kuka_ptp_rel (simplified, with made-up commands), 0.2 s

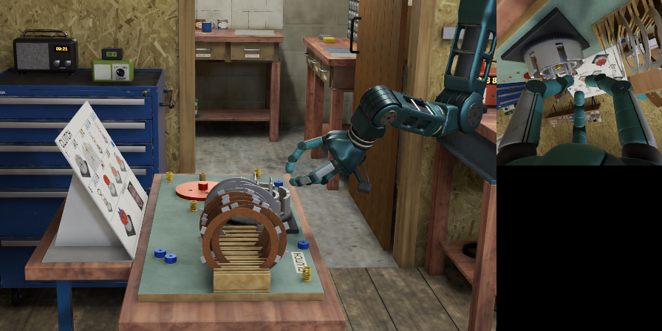R joints -40 6 100 -35 -106 11, 494 147 146, 84 -11 -53, 50 56 66, 22, tips 0 -19 152, 17 10 152, -17 10 152. Torso joints 836. Base. Camera 581 1654 597, 1 -96 -27, -100 -2 2

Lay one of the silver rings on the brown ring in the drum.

PTP_REL {A1 -3.35, A2 0.74, A3 -2.56, A4 -9.78, A5 1.75, A6 -12.94}
GRIP(13.9)
SET_thumb({thumb_x 0.0, thumb_y 5.9, thumb_z -2.5})
SET_index({index_x -7.1, index_y -3.9, index_z -4.2})
SET_middle({middle_x 7.8, middle_y -4.0, middle_z -4.2})
